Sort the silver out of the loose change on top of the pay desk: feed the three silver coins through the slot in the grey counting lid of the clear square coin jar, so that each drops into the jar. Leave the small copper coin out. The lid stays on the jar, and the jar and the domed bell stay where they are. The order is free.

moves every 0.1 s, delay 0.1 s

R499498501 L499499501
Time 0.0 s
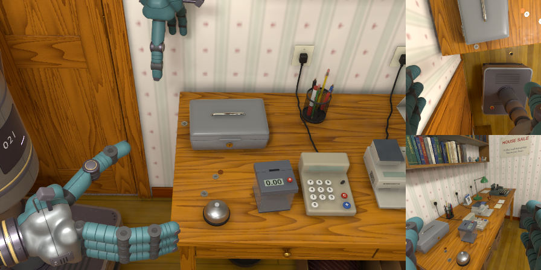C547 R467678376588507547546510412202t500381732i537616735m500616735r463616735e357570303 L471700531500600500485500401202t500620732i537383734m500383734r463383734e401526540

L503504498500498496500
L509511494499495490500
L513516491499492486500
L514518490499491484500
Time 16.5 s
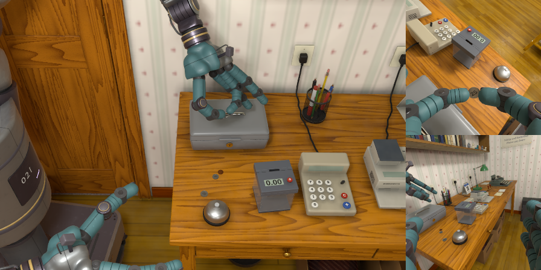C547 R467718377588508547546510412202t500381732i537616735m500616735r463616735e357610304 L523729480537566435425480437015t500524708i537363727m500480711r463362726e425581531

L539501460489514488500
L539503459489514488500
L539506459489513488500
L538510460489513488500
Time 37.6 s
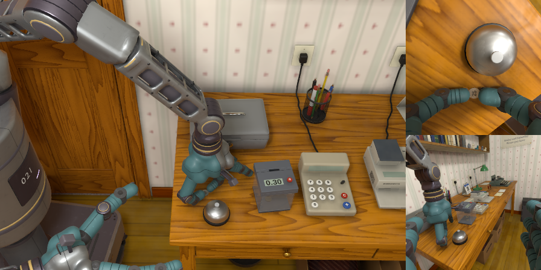C547 R467718377588507547547510412202t500381732i537616735m500616735r463616735e357610304 L503779447501600501424501435015t500524708i537346715m500481710r463348717e427609440

L499483501i500511507r500504503
L502477506495501498500i500510507
L504473511491502495500i500511506r500502501
L508470517486503493500
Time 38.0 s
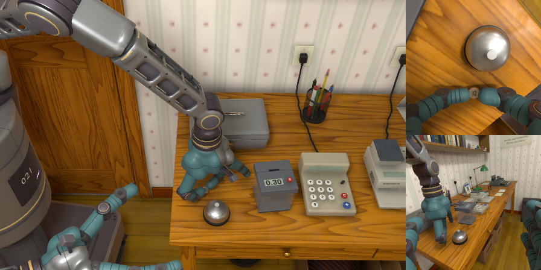C547 R467718376588507547547510412202t500381732i537616735m500616735r463616735e357610304 L503772447503600497424500436014t500524708i537359724m500481710r463353721e426600447

L512468517483505492500
L517466517482506491500i500504502m500504499r500504502
L521465515481506491500r500506503e512479588
L525466514481506491500t500497498r500506504e511490582
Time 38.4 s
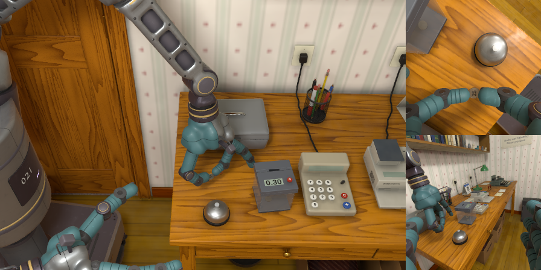C547 R467718377588507547547510412202t500381732i537616735m500616735r463616735e357610304 L509760453514596476418497442014t500524708i537367728m500481711r463357723e430586480

L527469514481506492500r500507504e511500579
L530472513481506492500
R499498501 L532475511481507492500
L535479505481508492500m500505498r500503501
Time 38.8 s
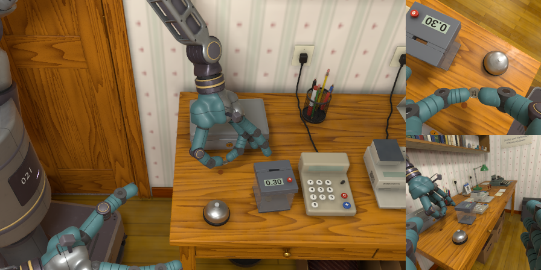C547 R467718377588508548547510412202t500381732i537616735m500616735r463616735e357609304 L521748457521586452413494451014t500523708i537368729m500481711r463364727e434587508

L536483501481508492500
L536488496480508492500r500503501
L536493494480508491500
L535496491480508491500
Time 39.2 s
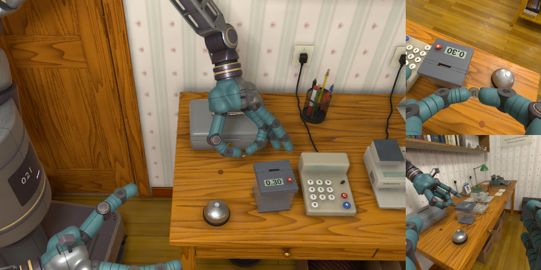C547 R467718376588508547547510412202t500381732i537616735m500616735r463616735e357609304 L535742455520569431407492465014t500523708i537368729m500481711r463368728e442602524

L533499490481508492500
L529501489481508492500e526569516
L526504489481507492500e524575513
L522506490482506492500e520576511
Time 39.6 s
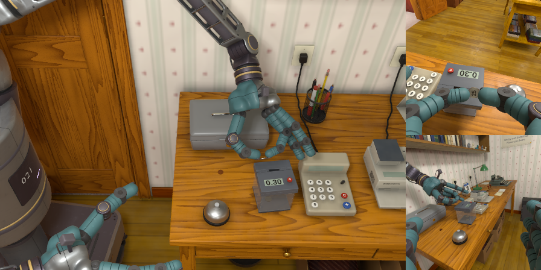C547 R467718377588508547546510412202t500381732i537616735m500616735r463616735e357609304 L548741451515549414402495480014t500523708i537368729m500481711r463369729e452628530

L517508492483505493500e515574506
R499498501 L510505495488503495500e509554503
hold
hold
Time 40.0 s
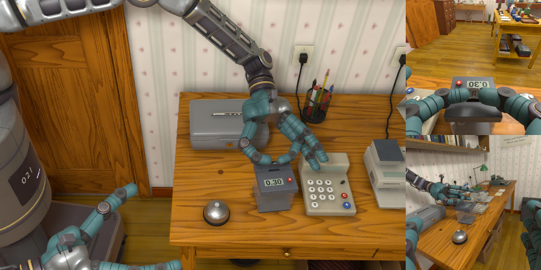C547 R467718377588508547546510412202t500381732i537616735m500616735r463616735e357609304 L554743447509532406401499490014t500523708i537368729m500481711r463369729e456648531

L498498500499498499500
hold
hold
L499498500
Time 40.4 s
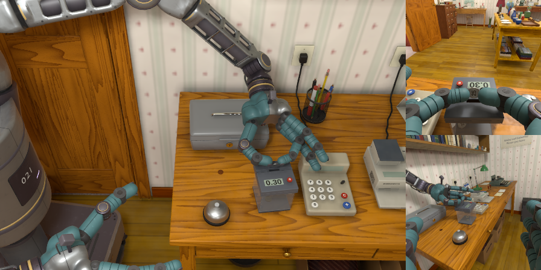C547 R467718377588507547547510412202t500381732i537616735m500616735r463616735e357610304 L554743447512531406401500488014t500523708i537368729m500481711r463369729e456647532

hold
L498497499
hold
hold
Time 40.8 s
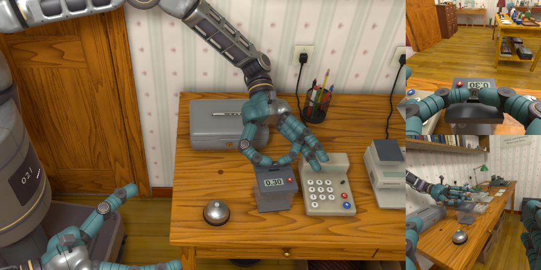C547 R467718377588507547547510412202t500381732i537616735m500616735r463616735e357610304 L554743447512531406401500488014t500523708i537368729m500481711r463369729e456647532

hold
L499502501501500500500
L499506502502500500500
L499507501
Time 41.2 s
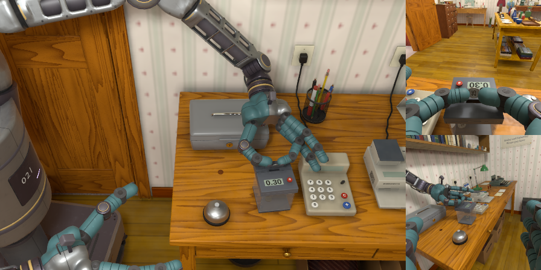C547 R467718377588507547547510412202t500381732i537616735m500616735r463616735e357610304 L554745447511532406401500488014t500523708i537368729m500481711r463369729e456647532

L500506501
L499504501
L499502501t500498499m500504498
Lt500499500m500501499
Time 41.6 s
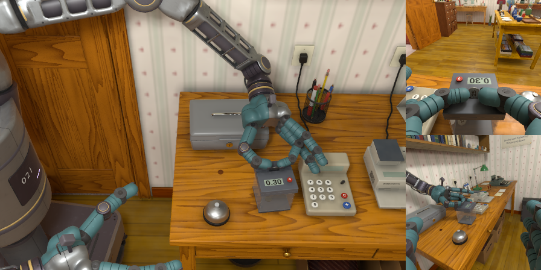C547 R467718377588507547547510412202t500381732i537616735m500616735r463616735e357610304 L554747447511532406401500488014t500523708i537368729m500481711r463369729e456649531

Lt500501500m500499500
Lt500502500m500498500
Lt500503500m500497500
Lt500506500i500487492m500493500r500487492
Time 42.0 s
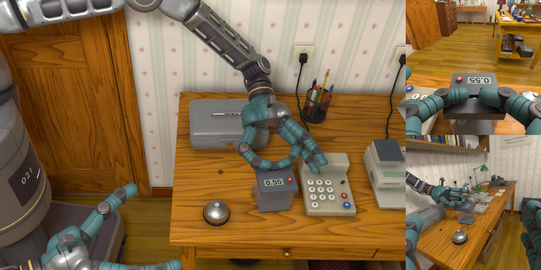C547 R467718377588507547547510412202t500381732i537616735m500616735r463616735e357610304 L554747447512532406401500488017t500525708i537368729m500479711r463369729e456649531

Lt500504500i500479487r500480488
Li500475484r500479486
Li500481486r500483489
Li500488491m500500499r500487490
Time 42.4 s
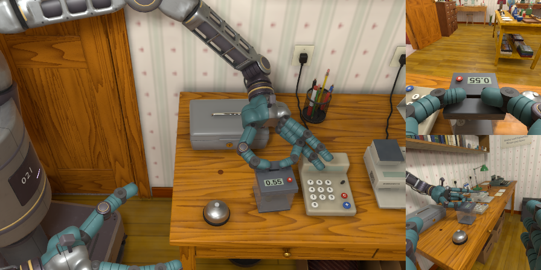C547 R467718377588507547547510412202t500381732i537616735m500616735r463616735e357610304 L554747447512533406401500488027t500529708i537343713m500474711r463346715e456649531

Li500493494r500491493
Lr500496496
Lr500494494
L499494501i500496496r500494494
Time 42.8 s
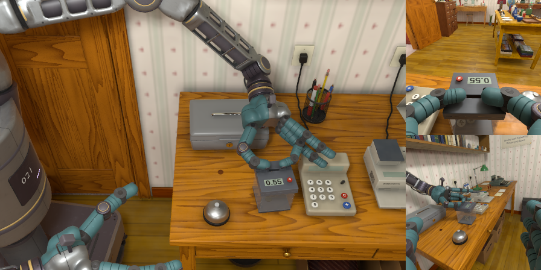C547 R467718377588507547547510412202t500381732i537616735m500616735r463616735e357610304 L554747447512533406401500488027t500529708i537340711m500474710r463341711e456649531

L499488501m500499500
L493479501t500506500m500494500r500496496
L483472500502501500500t500511502m500488503
L471468501504501500500t500514510m500485512r500496496
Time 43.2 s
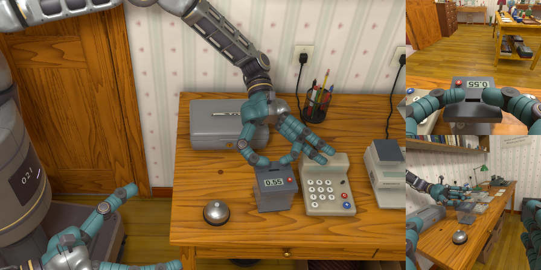C547 R467718377588507547547510412202t500381732i537616735m500616735r463616735e357610303 L551741447512533406401500487036t500533708i537340710m500469711r463342712e454641533

L460469501506501501500t500512512r500496496
L456475502506501501500r500496496e483446502
L460482502505502501500t500507506r500496496
L473490502t500502502r500496496
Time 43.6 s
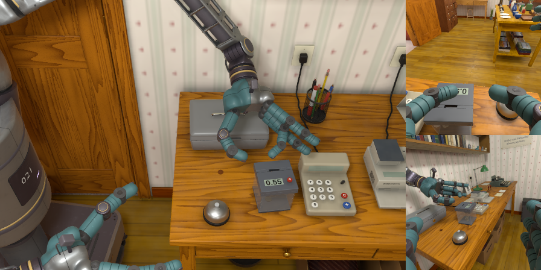C547 R467718377588507547547510412202t500381732i537616735m500616735r463616735e357610303 L536731448513540409401501486060t500546720i537340710m500457722r463345715e446617536

L487495502502503502500t500500499r500496497
Lt500499499r500495496
L500498501500502501500t500496496
Lt500499498r500494494
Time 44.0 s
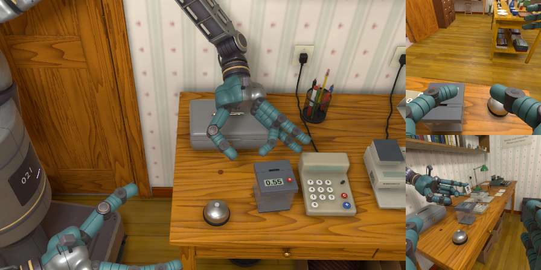C547 R467718377588507547547510412202t500381732i537616735m500616735r463616735e357610304 L533731448511542410401500488061t500547721i537340710m500458722r463343713e445614536

Lt500499499r500494494
Lr500494494
Lr500496496
hold
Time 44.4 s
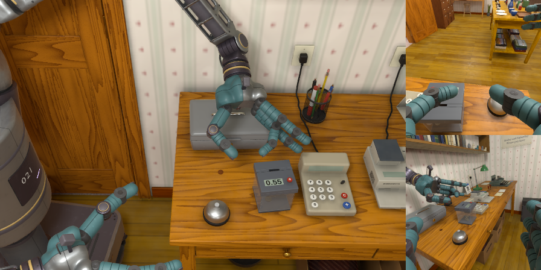C547 R467718377588507547547510412202t500381732i537616735m500616735r463616735e357610304 L533731448511541410401500488060t500545720i537340710m500458722r463344714e445614536

Lr500496497
Lr500496496
hold
Lr500494494
Lr500493494
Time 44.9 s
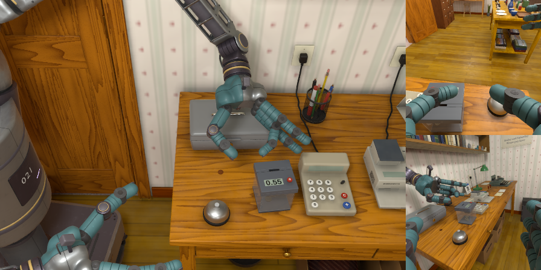C547 R467718377588507547547510412202t500381732i537616735m500616735r463616735e357610304 L533731448511541410401500488060t500546720i537340710m500458722r463347716e445614536

Lr500493494
hold
hold
hold
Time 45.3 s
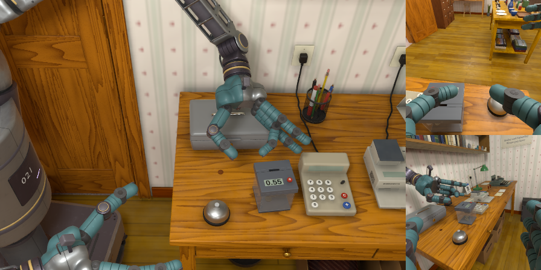C547 R467718377588507547547510412202t500381732i537616735m500616735r463616735e357610304 L533731448511541410401500488060t500546720i537340710m500458722r463345715e445614536

done
